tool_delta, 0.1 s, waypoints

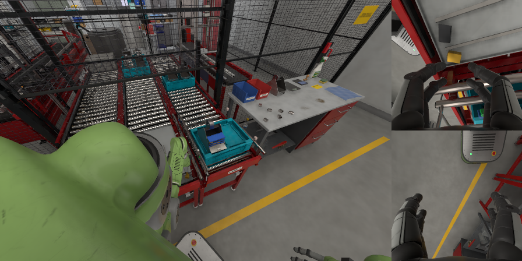R 434 685 -44, 0 100 0, -73 0 68, 126, tips 18 -74 147, 18 74 147, -18 74 147, -18 -74 147. L -54 788 418, 14 99 -1, -10 3 99, 41, tips 18 29 147, 18 -28 146, -18 -28 146, -18 28 146. Base. Head 43 46. Camera 883, 0 72 70, 100 0 0

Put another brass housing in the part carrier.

R500500500500500500500 L490486520497496504501t500500500i500500500m500500500r500500500 B500500500 E499500
